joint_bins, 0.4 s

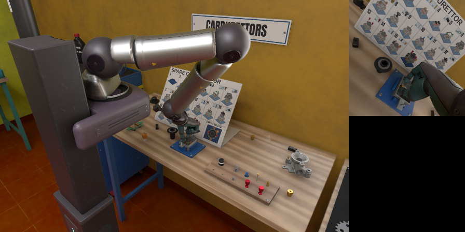R joints 57 83 29 126 -8 -47 -57, 390 -40 49, 4 2 -100, 99 10 4, 7, tips 15 31 125, 16 62 125, 7 44 74, -10 40 66, -21 39 59. Torso joints 912. Base. Camera -316 -592 657, 66 58 -48, 65 -76 -2

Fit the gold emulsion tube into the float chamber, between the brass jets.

171 103 127 118 96 184 130 18 128 128 128 128 128 128 128 128 128 128 128 128 128 128 128 128 128 128 128
